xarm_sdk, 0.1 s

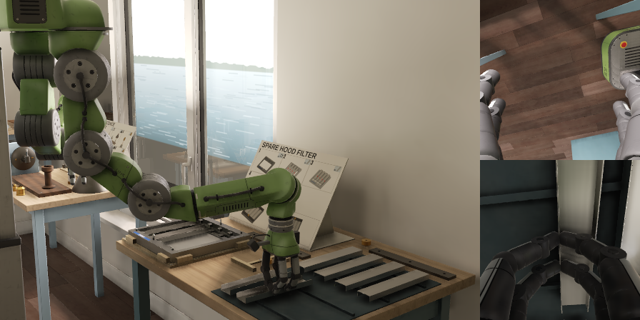R 485 -373 25, 0 0 -100, -2 100 0, 0, tips 18 -6 146, 18 6 146, -18 6 145, -18 -6 145. L 270 552 149, 0 0 -100, -23 -97 0, 126, tips 18 74 147, 18 -74 147, -18 -74 147, -18 74 147. Base. Camera -323 -1514 626, 51 84 -20, 85 -52 0
right.set_servo_cartesian([484.7, -373.2, 25.2, 179.9, -0.2, -179.1])
right.set_gripper_position(0)
right.move_thumb(18.4, -5.7, 145.5)
right.move_index(18.4, 5.9, 145.8)
right.move_middle(-18.4, 6.1, 145.5)
right.move_ring(-18.4, -5.6, 145.2)
left.set_servo_cartesian([270.0, 551.9, 148.5, -179.9, 0.0, -13.3])
left.set_gripper_position(850)
left.move_thumb(18.4, 74.0, 146.6)
left.move_index(18.4, -74.1, 146.5)
left.move_middle(-18.4, -74.1, 146.5)
left.move_ring(-18.4, 74.1, 146.5)
base.move(0.0, 0.0, 0.0)

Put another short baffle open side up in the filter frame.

right.set_servo_cartesian([485.6, -367.4, 39.8, 180.0, -0.1, -179.1])
right.set_gripper_position(3)
right.move_thumb(18.4, 16.1, 132.4)
right.move_index(18.4, -26.5, 124.5)
right.move_middle(-18.4, -25.3, 124.7)
right.move_ring(-18.4, 25.1, 125.2)
left.set_servo_cartesian([269.6, 552.1, 148.4, -180.0, -0.1, -13.3])
base.move(0.0, 0.1, 0.0)
